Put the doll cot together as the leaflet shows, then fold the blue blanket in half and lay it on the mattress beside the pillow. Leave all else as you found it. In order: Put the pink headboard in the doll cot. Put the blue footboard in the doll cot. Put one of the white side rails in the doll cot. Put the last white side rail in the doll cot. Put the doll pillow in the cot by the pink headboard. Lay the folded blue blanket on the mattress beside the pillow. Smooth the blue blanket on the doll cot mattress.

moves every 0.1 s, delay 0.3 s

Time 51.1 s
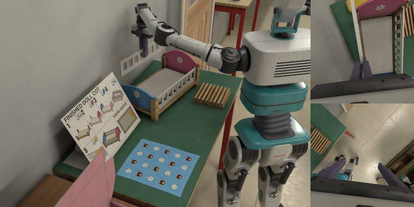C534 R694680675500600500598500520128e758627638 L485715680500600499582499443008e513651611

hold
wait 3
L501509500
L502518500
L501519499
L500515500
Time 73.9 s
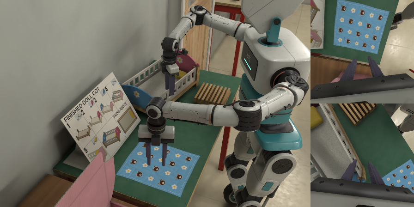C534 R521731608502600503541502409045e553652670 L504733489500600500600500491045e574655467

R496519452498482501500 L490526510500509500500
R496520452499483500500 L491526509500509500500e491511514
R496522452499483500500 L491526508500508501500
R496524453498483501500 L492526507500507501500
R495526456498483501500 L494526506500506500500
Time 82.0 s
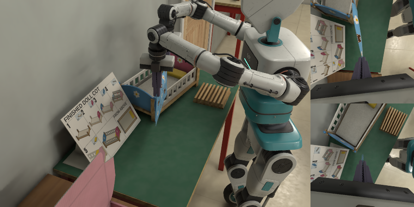C534 R515686597500600500598500482003e553637659 L505686542499600500598501483002e565632497

hold
hold
hold
B500500499
B502500492
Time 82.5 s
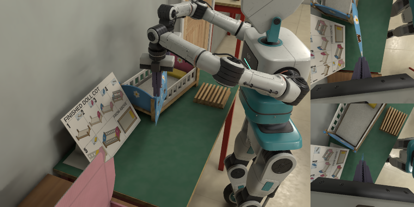C534 R515686597500600500598500482003e553637659 L505686542499600500598501483002e564632497

B507500479
L499500502e500497504 B511500463
R498501502 Le501497503 B515499450
B518499440
L500500501 B520499433
L499500501 B521499429
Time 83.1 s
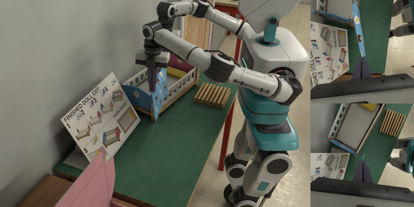C534 R513686610500600501596500472003e558637667 L498686556500600500596500473002e552631506

B521498430
R501500501 L500500501 B520498434
B518499441
B514500452
L500500498 B510500465
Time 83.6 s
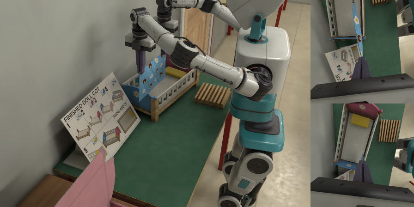C534 R514686643500600500586500449003e572637686 L485686595500600500586500449002e525631532

R500500498 B506500479
L500499498
R499500499
hold
hold
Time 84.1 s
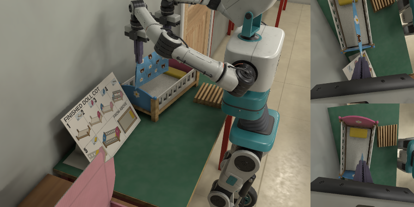C534 R517686657500600500579500439003e580637693 L483686612499600500579500439002e515631545

hold
R500500500
hold
hold
hold
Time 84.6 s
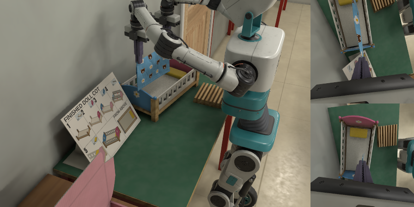C534 R517686656500600500579500439003e579637693 L483686612499600500580501439002e515631545

hold
hold
hold
hold
hold
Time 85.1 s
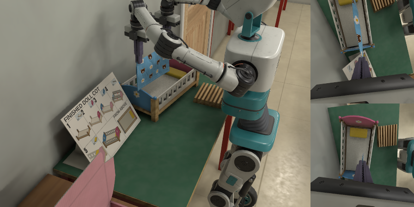C534 R517686656500600500579500439003e579637693 L483686612499600500580501439002e515631545

hold
hold
hold
hold
hold
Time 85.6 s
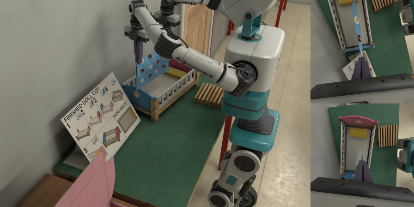C534 R517686656500600500579500439003e579637693 L483686612499600500580501439002e515631545

hold
hold
hold
hold
hold
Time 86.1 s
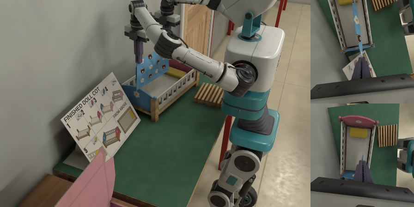C534 R517686656500600500579500439003e579637693 L483686612499600500580501439002e515631545

hold
hold
R497500509501500502500 L497500508501500502500
R493500519502499504500 L494500518503499503500
R489501530504499506500 L491500529504499505500
R486502536505499507500 L488501536505499507500
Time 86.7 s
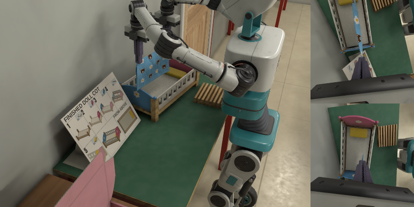C534 R517686656500600501579500439003e580637693 L483686612499600500580501439002e516631545

R485503539506499507500 L487503538506499508500
R485504539506499508500 L486504538507499508500
R485505539506499508500 L486505537507498508500
R486506537505499507500 L488505536506498508500
R489505529504499506500 L491505528504499506500
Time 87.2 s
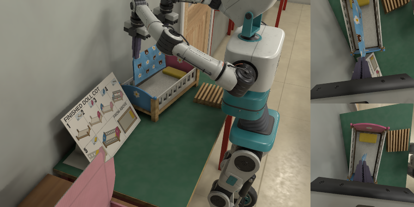C534 R510687674488599508580514441003e585639699 L477687629488599509580515442002e518633558

R492504519503499504500 L493503519503500504500
R496502509502500502500 L496502509
R499500503501500501500 L498500502501500501500
hold
hold
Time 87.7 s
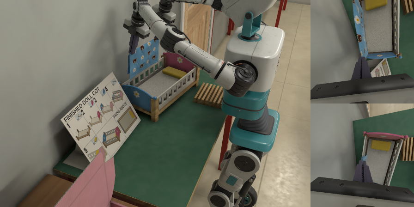C534 R504689689478596515579527444003e588641702 L471689644478596516579527445002e521636568

hold
hold
hold
hold
hold
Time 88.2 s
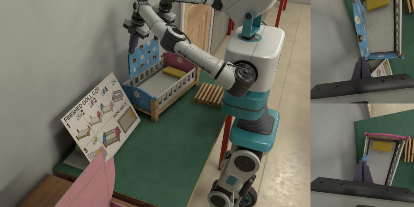C534 R504689690477596515579527445003e588641703 L471689644477596516579528445002e521636567

hold
hold
hold
hold
hold
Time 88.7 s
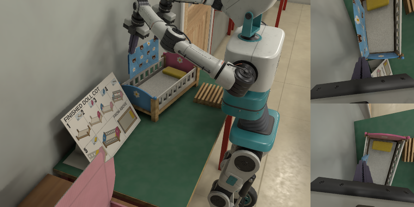C534 R504689690477596515579527445003e588641703 L471689644477596516579528445002e521636567

hold
hold
hold
hold
hold
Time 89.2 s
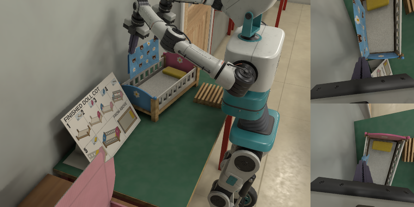C534 R504689690477596515579527445003e588641703 L471689644477596516579528445002e521636567

hold
hold
hold
hold
hold
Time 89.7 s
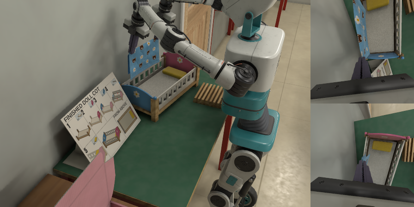C534 R504689690477596515579527445003e588641703 L471689644477596516579528445002e521636567

hold
R500510500 L500511500
R500522500 L500522500
R499533500 L500533500
R500540500 L500539500
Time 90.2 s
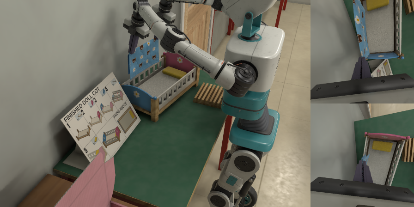C534 R504691689477596515579527444003e588642703 L471690644477596516579528445002e521637567

R502541499 L503541499500500499500
R505539496499500499500 L506539497499500498500
R511535492498500497500 L511536492498500497500
R516531488497500496500e503510504 L516531488497500496500
R520528485496500495500e504508504 L519528486497500495500
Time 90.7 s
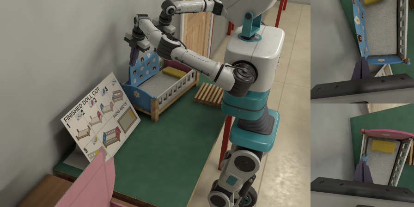C534 R504711689478596515579527444003e589651706 L473711643479596516579526445002e516645564

R521527485496500494500e503508503 L521527485496500495500
R521528485496500494500 L521528484496500495500e495507493
R521527485496500495500 L521527485496500494500e497505494
R521527484495500495500 L521527485496500494500e497507494
R521527484495500494500 L522527485496500494500
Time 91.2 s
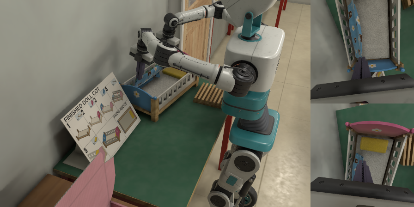C534 R515727682487599509581515443003e591656708 L483727636486599510581517444002e513649558

R521527485496500494500 L521528485496500494500
R520526486496500495500 L520526486496500495500
R517521488497500496500 L517521488497500496500
R514516490498500497500 L513516490498500497500
R510511492 L511512492
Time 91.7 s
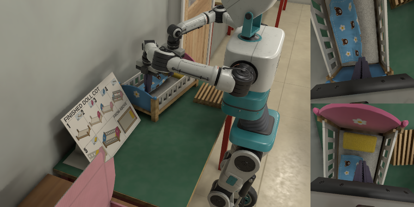C534 R526742673497600501582503442003e593663710 L494742628497600503582504443002e511655556

R508508494 L509509494
R505504496 L505504497
hold
hold
hold
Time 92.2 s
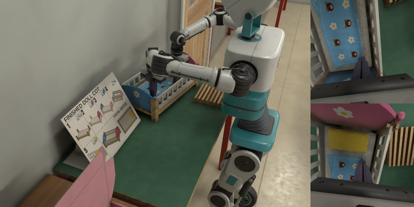C534 R532748669500600500582500442003e594666710 L500748624500600501582501443002e510657553

R500500501500500500537 L500500500500500500538
hold
hold
hold
hold
hold
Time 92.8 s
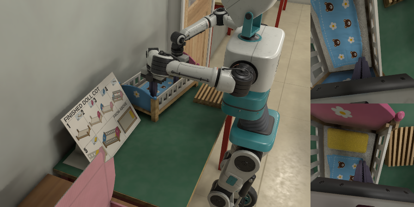C534 R532748670500600500582500442021e594666710 L500748624500600501582501443006e510657553

R500499500 L500498500
R500491500 L500491500
R500481500 L500481500
R500472500 L500472500
R500465499 L500465500
